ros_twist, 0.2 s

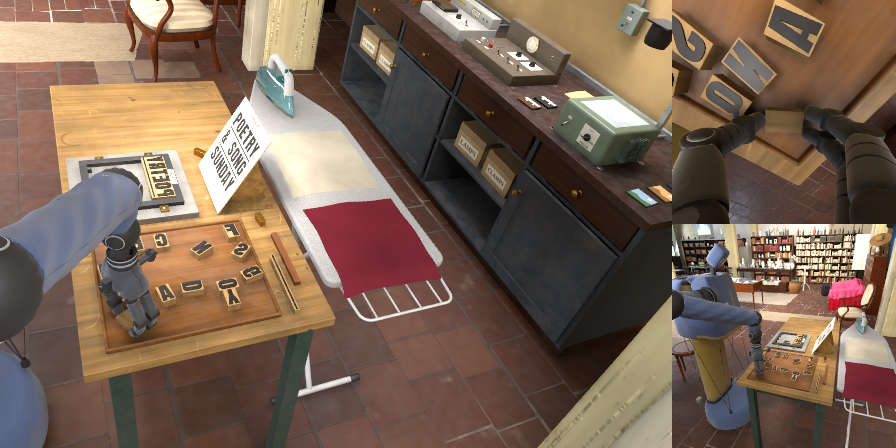R 547 -333 888, 0 0 -100, 53 -85 0, 49, tips 0 -36 176, 15 35 178, -15 35 178. Base. Camera 506 -1172 1917, 40 65 -64, 91 -38 18

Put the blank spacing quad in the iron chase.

twist: {linear: {x: 0.000, y: 0.000, z: 0.000}, angular: {x: 0.00, y: 0.00, z: 0.00}}
gripper: {position: 0.032}
thumb: {thumb_x: 0.000, thumb_y: 0.020, thumb_z: -0.005}
index: {index_x: 0.000, index_y: -0.018, index_z: -0.005}
middle: {middle_x: 0.000, middle_y: -0.015, middle_z: -0.005}
cmd_vel: {linear: {x: 0.000, y: 0.000}, angular: {z: 0.00}}
